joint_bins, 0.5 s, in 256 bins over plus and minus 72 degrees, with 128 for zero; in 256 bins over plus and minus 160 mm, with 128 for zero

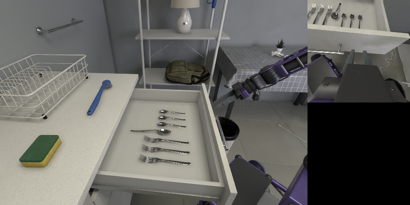R joints 84 52 57 127 24 16 -109, 455 -99 71, 53 52 -67, 70 -71 0, 26. Torso joints 55. Camera 133 540 534, 66 -50 -57, -62 -79 -3

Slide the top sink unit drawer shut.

123 136 124 125 125 124 126 83 129
